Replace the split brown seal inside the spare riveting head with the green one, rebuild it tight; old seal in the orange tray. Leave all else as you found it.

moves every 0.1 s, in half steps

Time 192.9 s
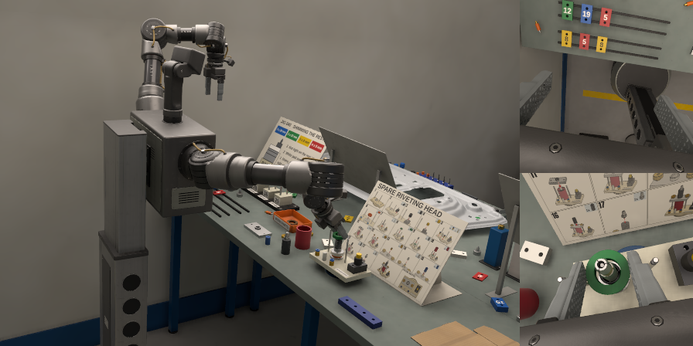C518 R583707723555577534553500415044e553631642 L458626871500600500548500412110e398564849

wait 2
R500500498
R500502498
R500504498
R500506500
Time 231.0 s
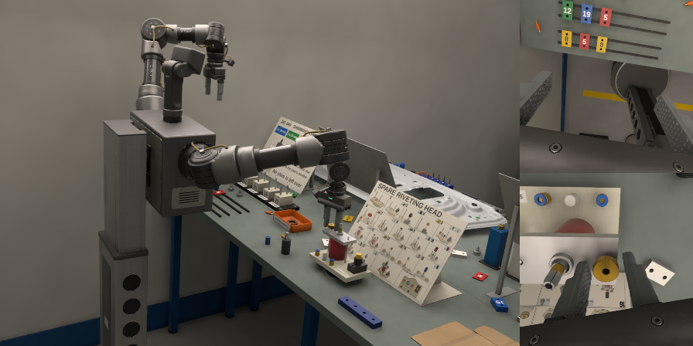C518 R575706732500600500421500561035e559616677 L458626871500600500548500412110e398564849

R500498500500380500500
R500500500500380500500e495480505
R500500500500380500500
R500498500500382500500
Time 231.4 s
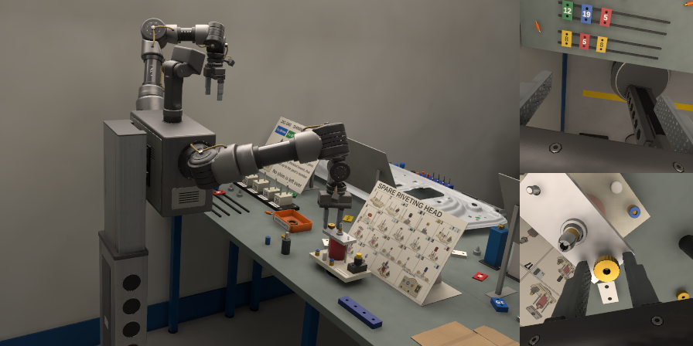C518 R575706732500600500402500481035e558613678 L458626871500600500548500412110e398564849

R500498500500380500500
R500500500500380500500e500498500
R500500500500380500500
R500500498500382500500e500502498
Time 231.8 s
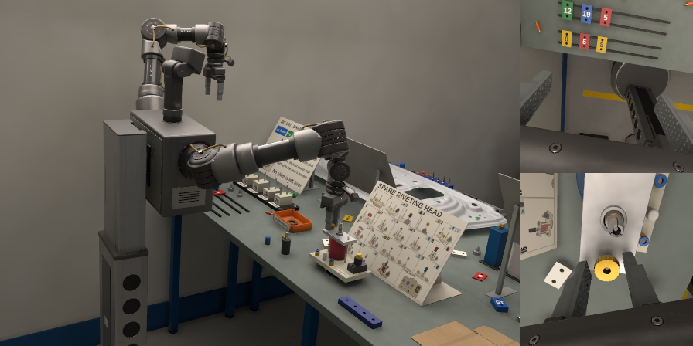C518 R575706732500600500449500414035e558611678 L458626871500600500548500412110e398564849

R500500500500380500500
R500500500500380500500
R500498500500382500500e502502498
R500498500500382500500
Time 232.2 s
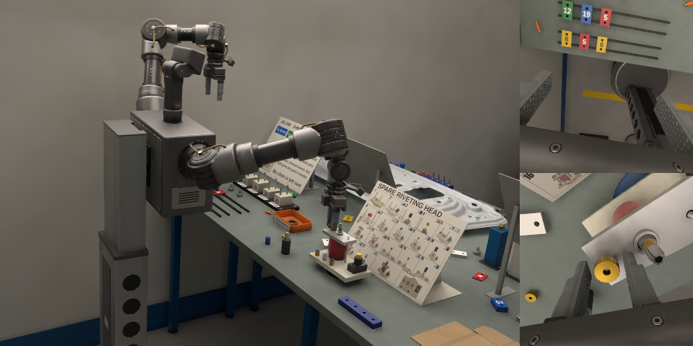C518 R575706732500600500531500405035e557611679 L458626871500600500548500412110e398564849

R500500500502382500500
R500500500502380500500e501506494
R500500498500380500500
R500500498500380500500
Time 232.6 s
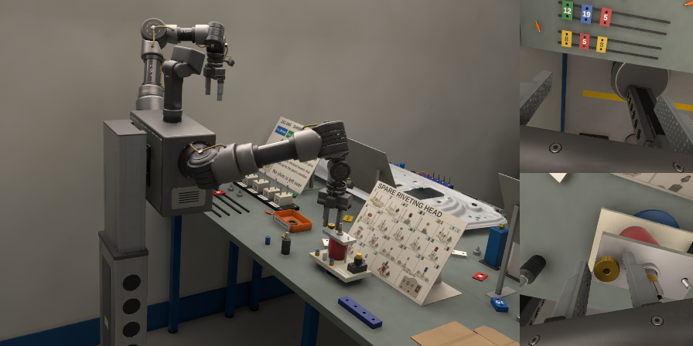C518 R575706732500600500587501450035e558612678 L458626871500600500548500412110e398564849

R500500500500380500500e500500500
R498500500500380500500
R500500500500380500500
R500498500500380500500e502504496
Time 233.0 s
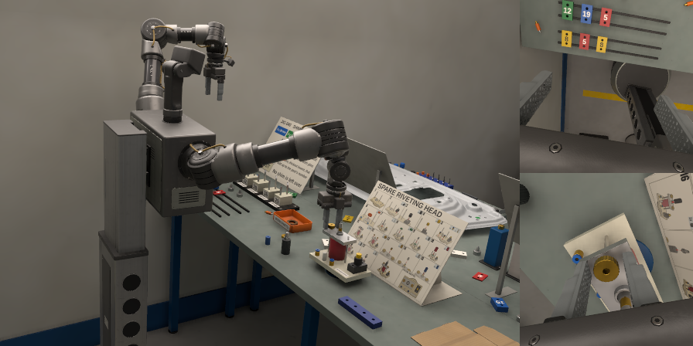C518 R575706732500600500591500542035e557611678 L458626871500600500548500412110e398564849

R500498500500380500500
R500500500500388500482
R500500500500428500500
R500500500500470500500
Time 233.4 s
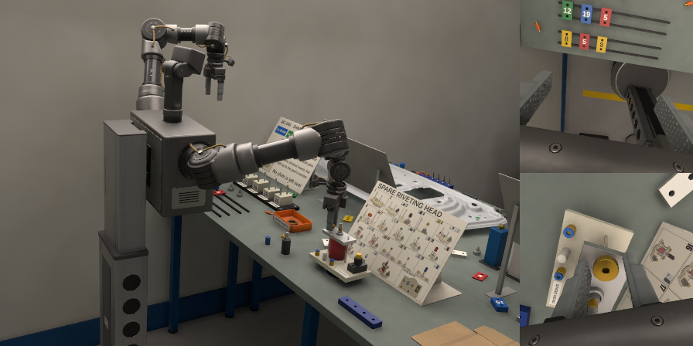C518 R575706732500600500540500591033e557611678 L458626871500600500548500412110e398564849

hold
hold
hold
hold
R500500500500500500504
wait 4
R500500500500548500500
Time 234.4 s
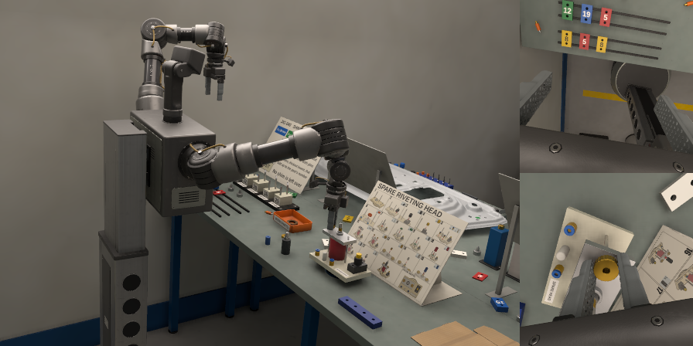C518 R575706732500600500538500592024e557611678 L458626871500600500548500412110e398564849

R500500500500594500500
R500500500500618500500
R500500500500620500500e503512496
R500500500500620500500
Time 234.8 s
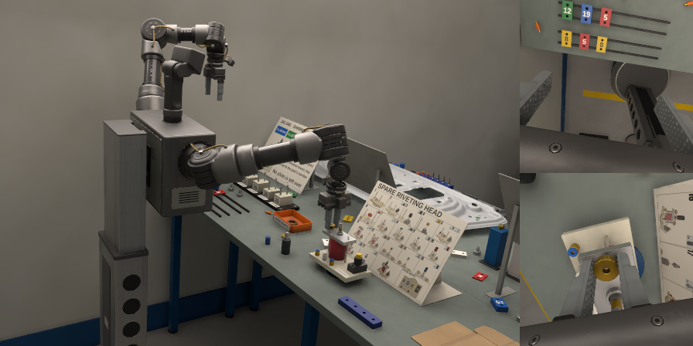C518 R575706732500600500590500543024e558614677 L458626871500600500548500412110e398564849

R500500502500620500500
R500500502500618500500
R500500502500618500500e502506498
R500500500500620500500e498494500
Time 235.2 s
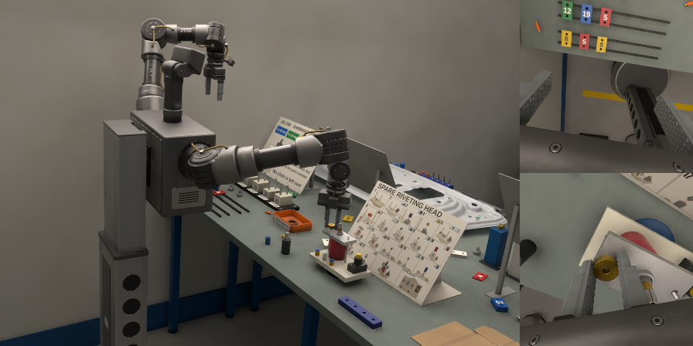C518 R575706732500600500592500461024e559617676 L458626871500600500548500412110e398564849

R500500500500620500500
R500500500500620500500e502506498
R500500500500618500500e498494504
R500500500500620500500
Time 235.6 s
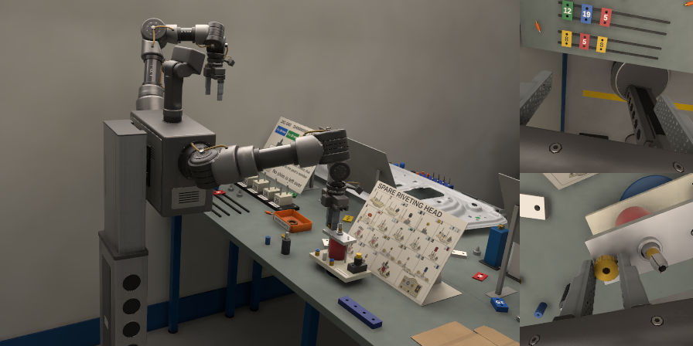C518 R575706732500600500532500405024e559616676 L458626871500600500548500412110e398564849

R500500500500620500500
R500500500500620500500e500498500
R500500500500620500500
R500500500500620500500e500500502
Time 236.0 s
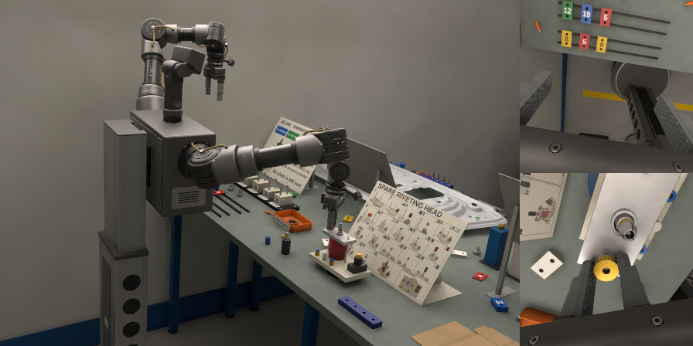C518 R575706732500600500460500408024e559616676 L458626871500600500548500412110e398563849

R500500500500622500500e498494502
R500500500500620500500
R500500500500618500500e500502500
R500500500500622500500e498496504
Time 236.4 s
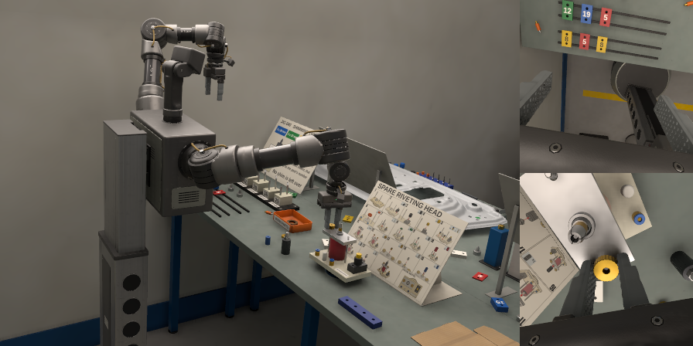C518 R575706732500600500405500470024e559617676 L458626871500600500548500412110e398564849

R500500500500620500500
R500500500500620500500e502504498
R500500500500618500500e502504498
R500500500500618500500e498494502
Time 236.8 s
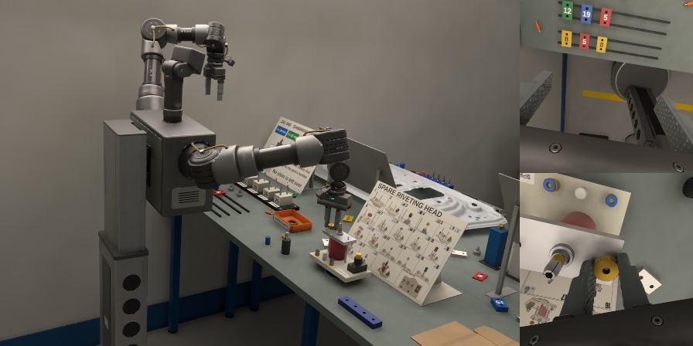C518 R575706732500600500420500560024e559617676 L458626871500600500548500412110e398564849

R500500500500614500511
R500500500500574500500
R500500500500530500500
hold
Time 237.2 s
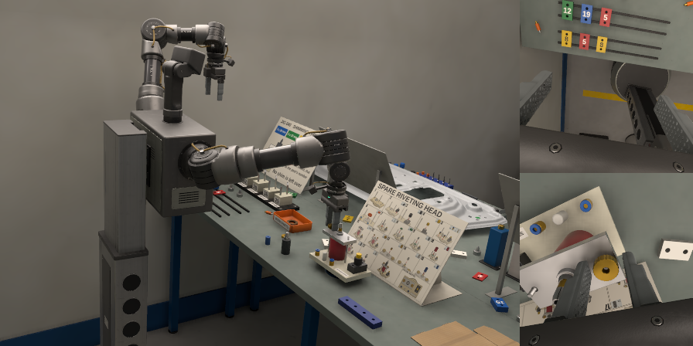C518 R575706732500600500463500593035e559617676 L458626871500600500548500412110e398564849

R500500500500492500500
R500500500500452500500e496486502
R500500500500410500500
R500498500500386500500
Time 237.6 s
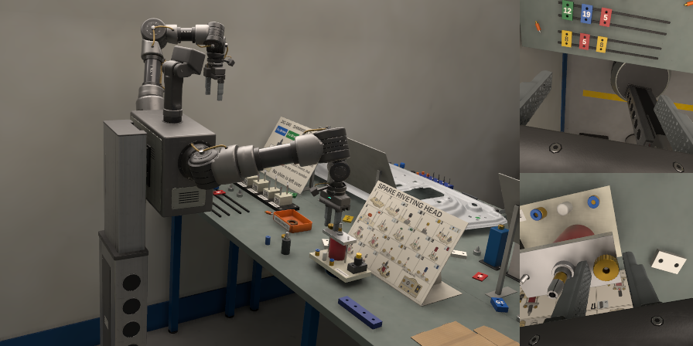C518 R575706732500600500436500577035e559615677 L458626871500600500548500412110e398564849

R500498500500380500500
R500500500500382500500e495480505
R498500500500380500500
R498500500500380500500
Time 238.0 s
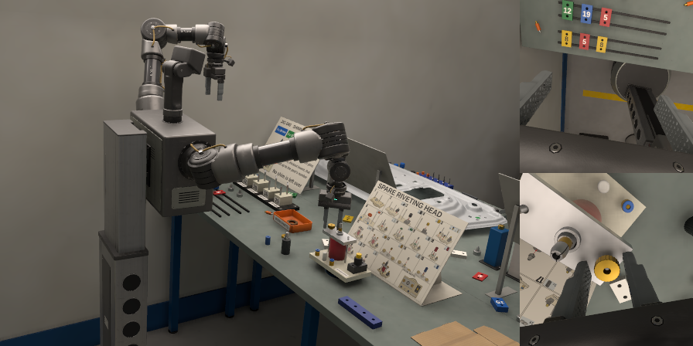C518 R575706732500600500400500503035e558612678 L458626871500600500548500412110e398564849

R500500500500382500500e500500498
R500500500500382500500
R500500498500382500500
R500498500500380500500e500500500
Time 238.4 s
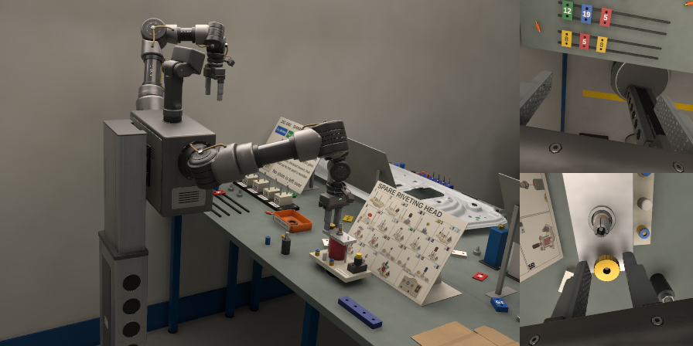C518 R575706732500600500431500427035e558611678 L458626871500600500548500412110e398564849

R500498500500382500500
R500500500500380500500
R500500500500380498500e500502498
R500500500500380500500
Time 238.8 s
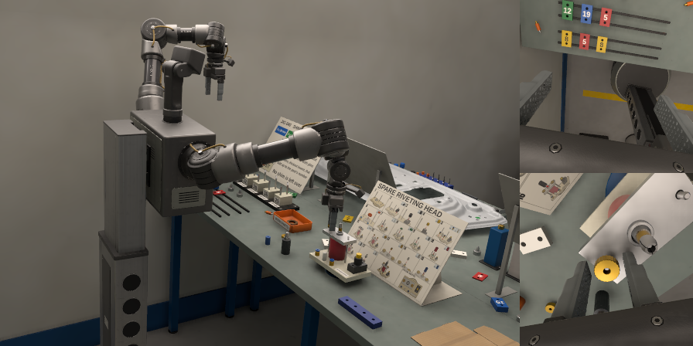C518 R575706732500600500509500400035e557611678 L458626871500600500548500412110e398564849

R500500498500382500500e502504496
R500498500500382500500
R500500500500380500500
R500500500500380500500e502506498
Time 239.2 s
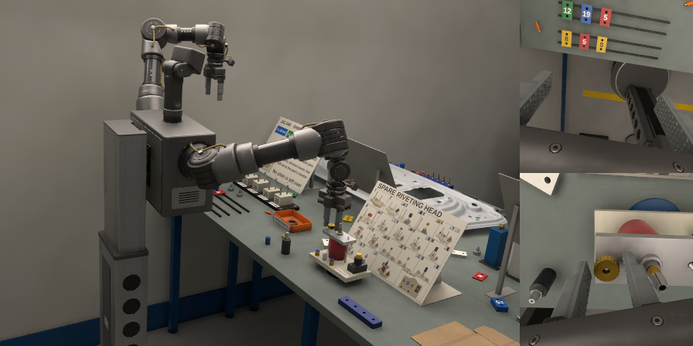C518 R575706732500600500580500441035e557611679 L458626871500600500548500412110e398564849

R500500500500380500500
R500500498500380500500
R500498500500380500500e500500498
R500498500500382500500
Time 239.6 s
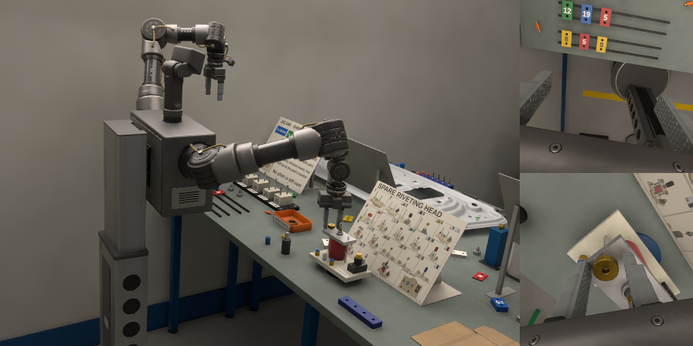C518 R575706732500600500598500521035e557611678 L458626871500600500548500412110e398564849

R500500500500380500500
R500500500500380500500
R500500500500388500482
R500498500500426500500
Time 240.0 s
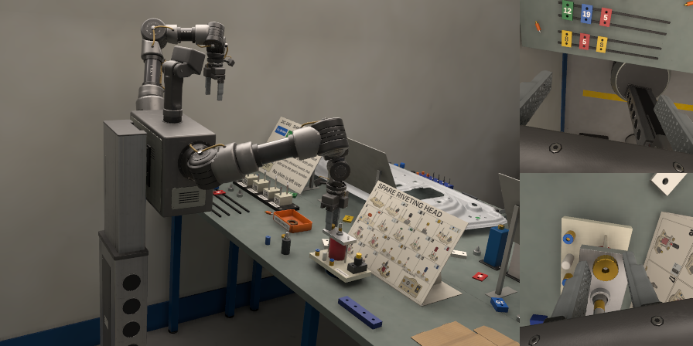C518 R575706732500600500551500586035e557610679 L458626871500600500548500412110e398564849

hold
hold
hold
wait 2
R500500500500500500504
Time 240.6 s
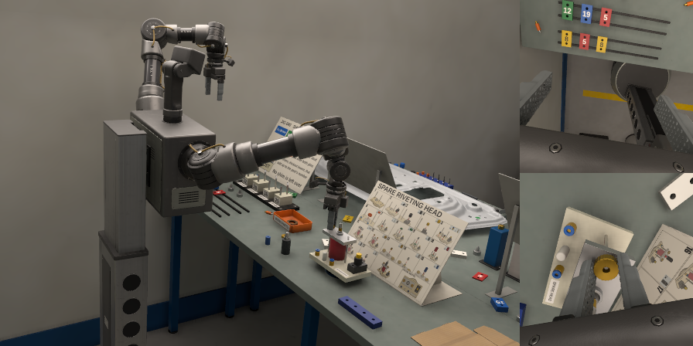C518 R575706732500600500539500592024e557609679 L458626871500600500548500412110e398564849

R500498502
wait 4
R500498502500546500500
R500498502500594500500
R500498502500618500500
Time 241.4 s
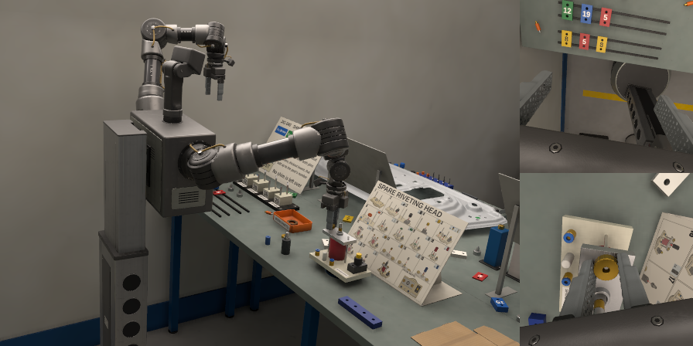C518 R575706732500600500565500576024e557611678 L458626871500600500548500412110e398564849

R500498502502620500500e505516493
R500498502502620500500
R500498502500620500500
R500498502500622500500
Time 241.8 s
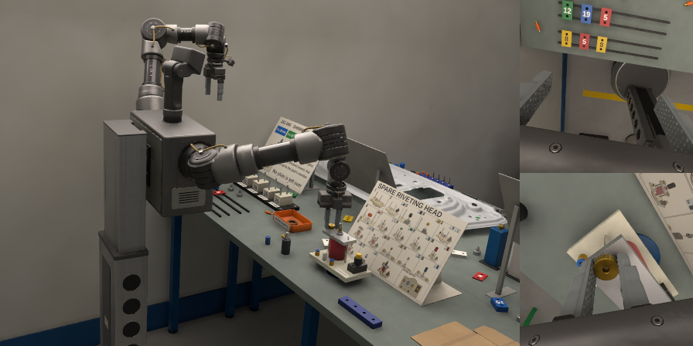C518 R575706732500600500600500503024e558614677 L458626871500600500548500412110e398564849

R500498502502622500500e503512496
R500498502502620500500
R500498502502620500500e500502498
R500498502500620500500e498496500
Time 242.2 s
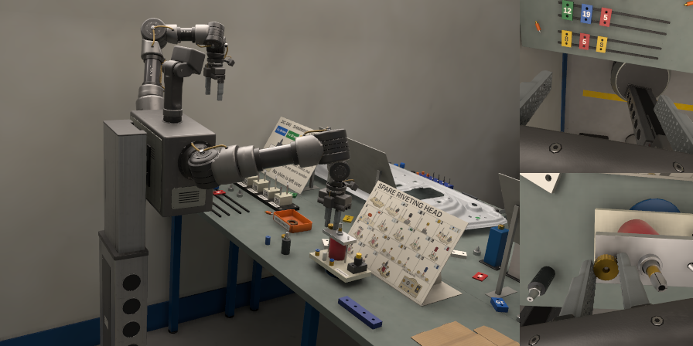C518 R575706732500600500568500426024e559616676 L458626871500600500548500412110e398564849

R500498502500620500500
R500498502500620500500e500500502
R502498502500620500500e498492504
R502498502500618500500
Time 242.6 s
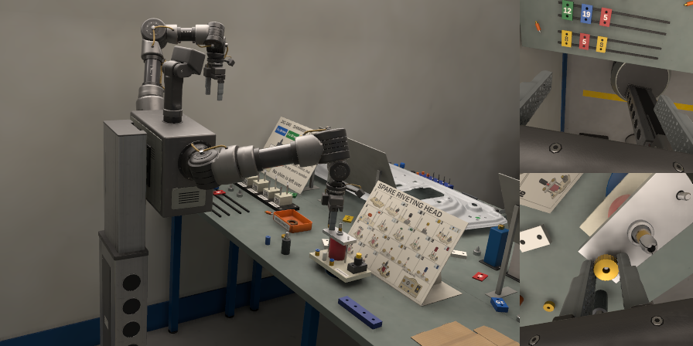C518 R575706732500600500490500401024e559616677 L458626871500600500548500412110e398564849

R502498502500620500500e502504498
R502498500500620500500e498494500
R502498500500620500500
R500500500500620500500e500502500
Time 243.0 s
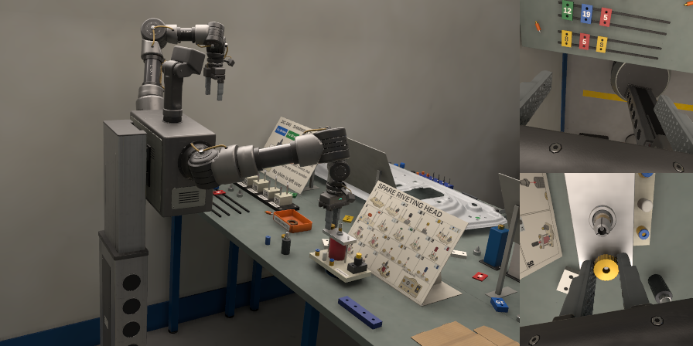C518 R575706732500600500426500433024e559616676 L458626871500600500548500412110e398564849

R500500500500620500500e498494504
R500500500500620500500
R500500500500620500500
R500500500500618500500e500500500
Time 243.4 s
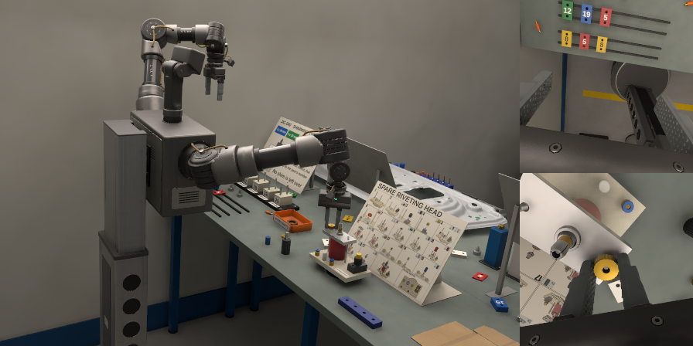C518 R575706732500600500401500512024e559617676 L458626871500600500548500412110e398564849

R500500500500618500500e498492504
R500500500500620500500
R500500500500612500511
R500500500500572500500
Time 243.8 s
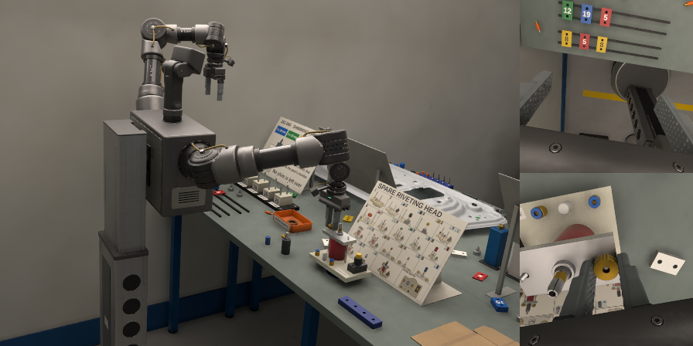C518 R575706732500600500450500587024e559618676 L458626871500600500548500412110e398564849

hold
R498500500500506500500
R498500500500492500500
R500500500500452500500e496486502
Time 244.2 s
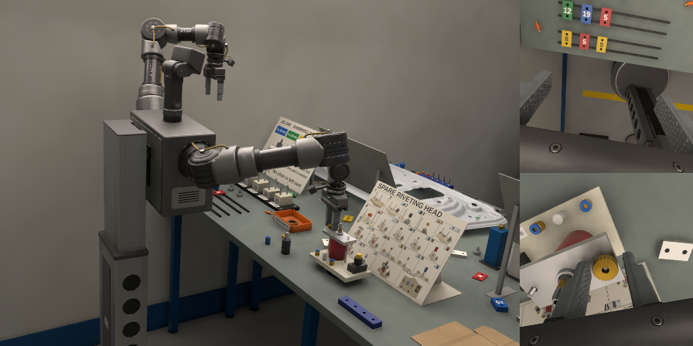C518 R575706732500600500460500592035e560618676 L458626871500600500548500412110e398564849

R500500500500410500500
R500498500500386500500
R500498500500380500500e495482505
R500500500500380500500
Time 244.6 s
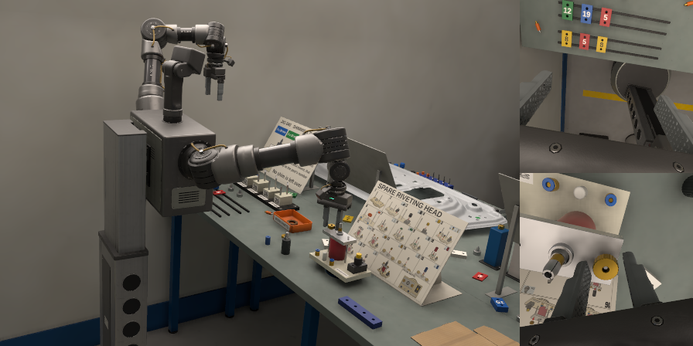C518 R575706732500600500410500543035e559615677 L458626871500600500548500412110e398564849

R500500500500380500500
R500500500500382500500e495482507
R500498500500382500500
R500498500500380500500e498496502
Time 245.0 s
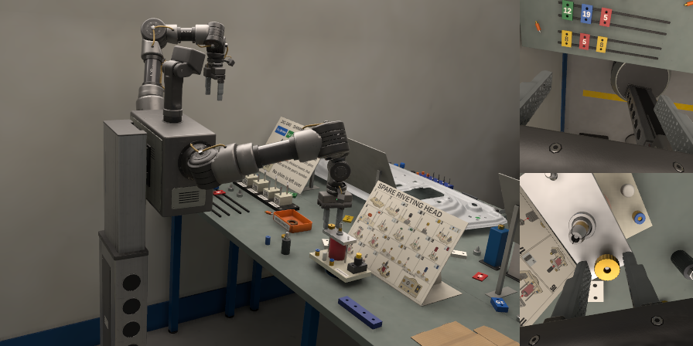C518 R575706732500600500408500461035e558611678 L458626871500600500548500412110e398564849

R498500498500380500500
R500500498500380498500
R500500500500380498500e502502500
R500500500500380500500
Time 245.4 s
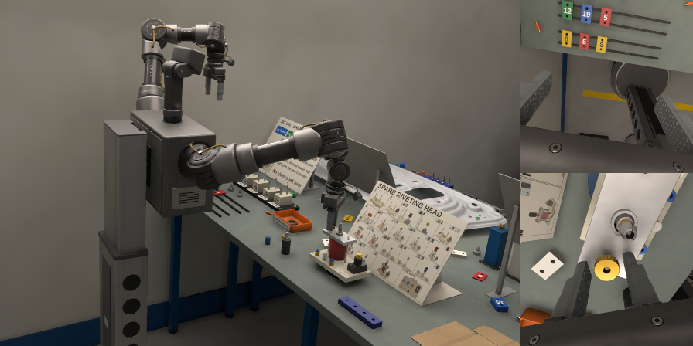C518 R575706732500600500469500405035e558611678 L458626871500600500548500412110e398564849

R500500500500382500500
R500500500500382500500e500500500
R500500500500380500500
R500500500500380500500
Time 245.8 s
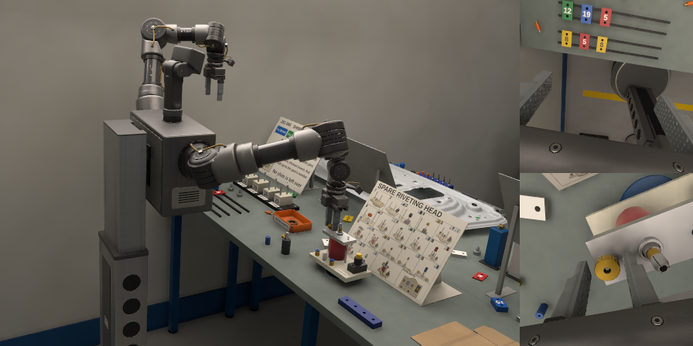C518 R575706732500600500550500414035e558611678 L458626871500600500548500412110e398564849

R500498500500380500500e500502498
R500500500500380500500
R500500500500380500500
R500500500500380500500e502504498
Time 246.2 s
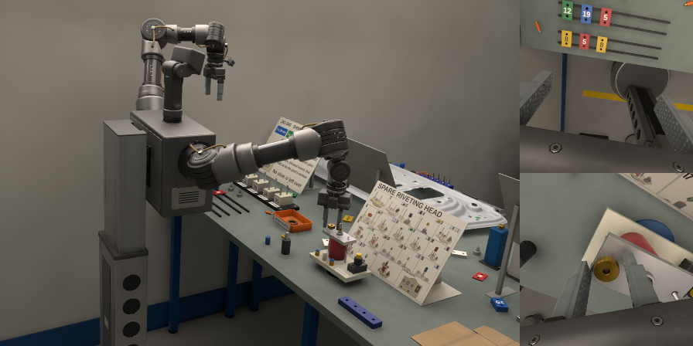C518 R575706732500600500598500480035e557611679 L458626871500600500548500412110e398564849

R500500500500382500500
R500500498500380500500
R500498500500380500500e500500498
R500500500500380500500
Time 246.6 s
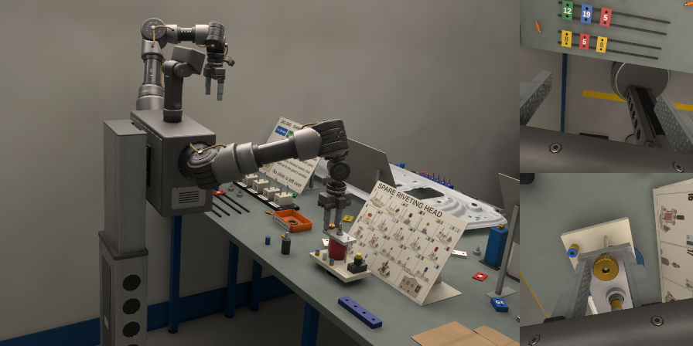C518 R575706732500600500580500560035e557611678 L458626871500600500548500412110e398564849

R500500500500390500482
R500500500500426500500
hold
hold
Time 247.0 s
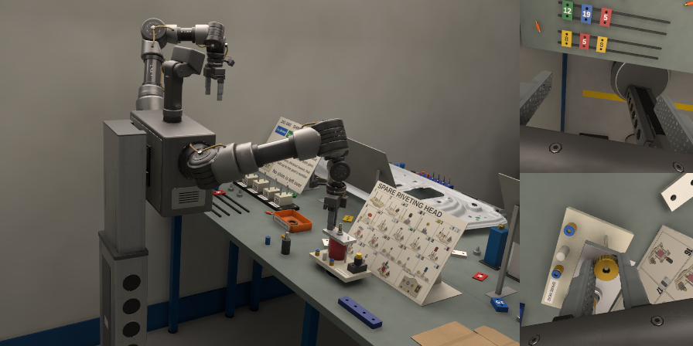C518 R575706732500600500538500593024e557610679 L458626871500600500548500412110e398564849

hold
hold
R500500502500546500504
R500500500500594500500
R500500502500620500500
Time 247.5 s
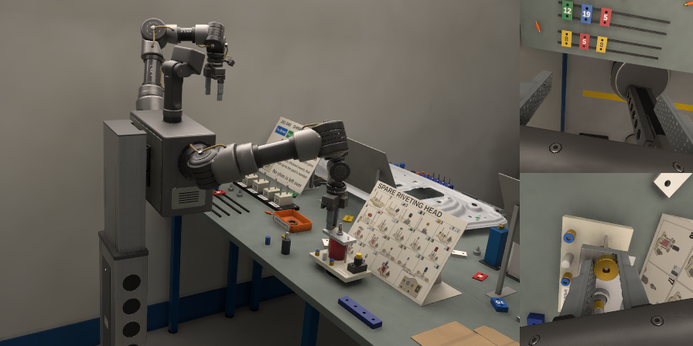C518 R575706732500600500564500577024e558612678 L458626871500600500548500412110e398564849

R500500502500620500500e505516493
R500500502500622500500
R500500502500620500500
R500500502502620500500e503512494
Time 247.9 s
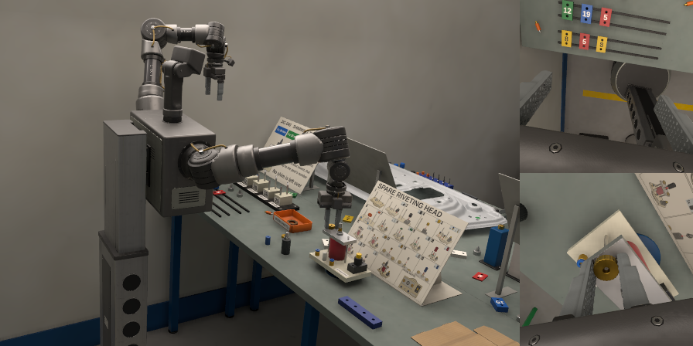C518 R575706732500600500599500513024e559616677 L458626871500600500548500412110e398564849

R500500502502620500500
R500500502500622500500e500500500
R500500502500620500500e498496502
R500500502500620500500
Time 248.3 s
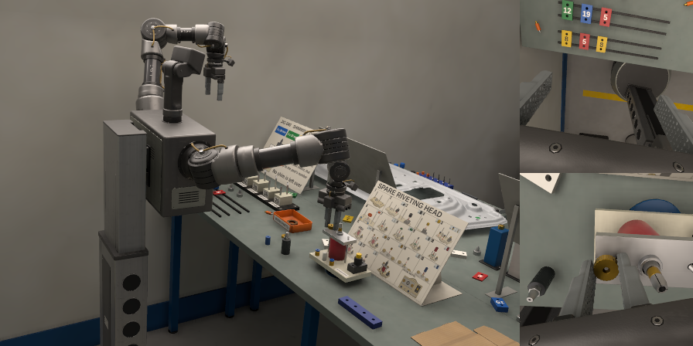C518 R575706732500600500568500427024e559616677 L458626871500600500548500412110e398564849

R500500502500620500500e500498500
R500500502500620500500e500496500
R500500502500620500500
R500500502500620500500e498496500
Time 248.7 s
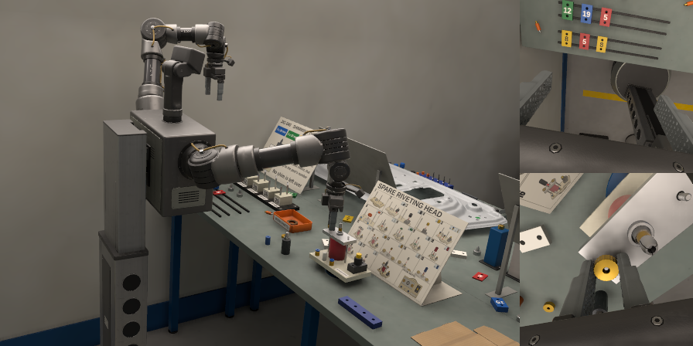C518 R575706732500600500489500401024e559617676 L458626871500600500548500412110e398564849

R500500502500618500500
R500500502500620500500e500502498
R500500502500620500500e500498500
R500500502500620500500e498492502
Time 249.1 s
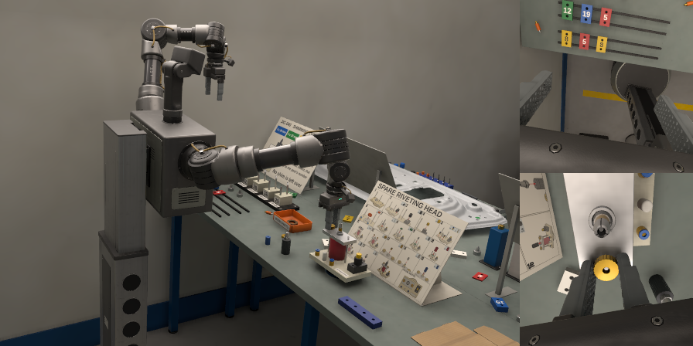C518 R575706732500600500418500442024e559616677 L458626871500600500548500412110e398564849

R500500502500618500500
R500500500500620500500e502508496
R500500500500620500500e500498500
R500500500500620500500
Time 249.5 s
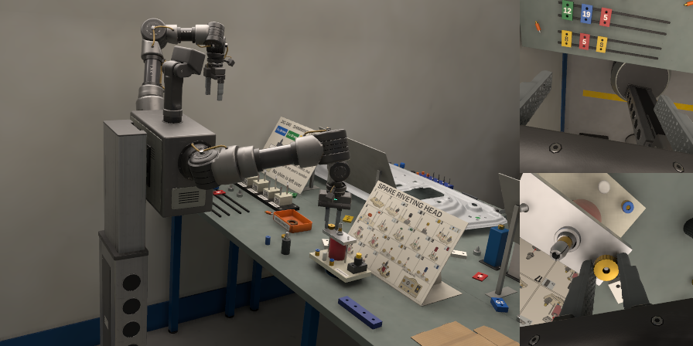C518 R575706732500600500403500522024e559616676 L458626871500600500548500412110e398564849

R500500502500620500500e502506498
R500500502500620500500e500502498
R500500502500612500511e498494500
R500500502500574500500
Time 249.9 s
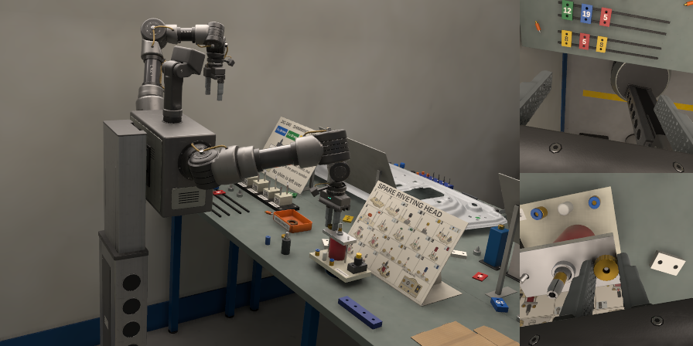C518 R575706732500600500443500582024e559617677 L458626871500600500548500412110e398564849

R500500500500530500500
hold
R500500498500492500500
R500500500500450500500
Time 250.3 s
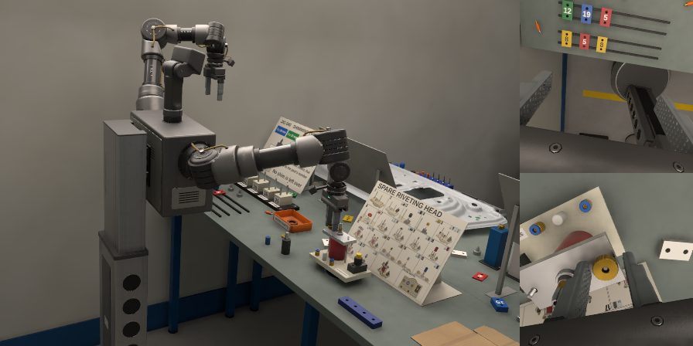C518 R575706732500600500461500592035e559617677 L458626871500600500548500412110e398564849

R500500500500406500500e497486504
R500500500500382500500
R500500500500378500500e493476507
R500498500500376500500
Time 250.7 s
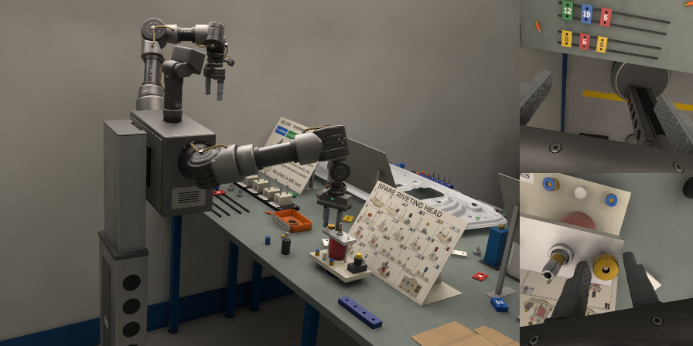C518 R575706732500600500414500551035e558614678 L458626871500600500548500412110e398564849

R498498500500376500500
R500500500500376500500e500498498
R500500500500378500500
R500500498500378500500
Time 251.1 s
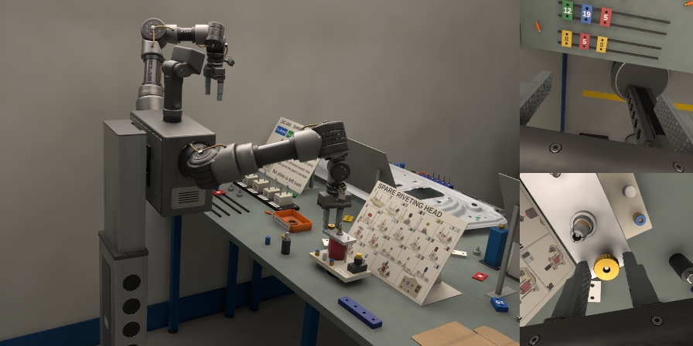C518 R575706732500600500406500467035e558612678 L458626871500600500548500412110e398564849

R500500500500376500500e500502498
R500500500500376500500
R500500500500378500500
R500498500500376500500e502502496
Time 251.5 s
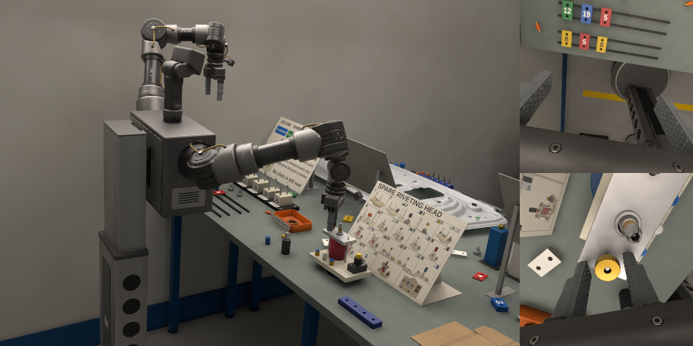C518 R575706732500600500475500403035e557611679 L458626871500600500548500412110e398564849

R500500498500378500500
R500500498500376500500
R500500500500376500500e500500498
R500500500500378500500
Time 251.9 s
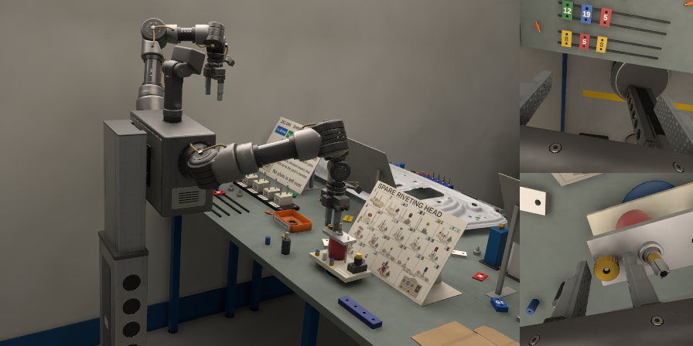C518 R575706732500600500558500419035e558612678 L458626871500600500548500412110e398564849

R500500500500384500478e502506496
R500500500502424500500
hold
R500500500500496500500
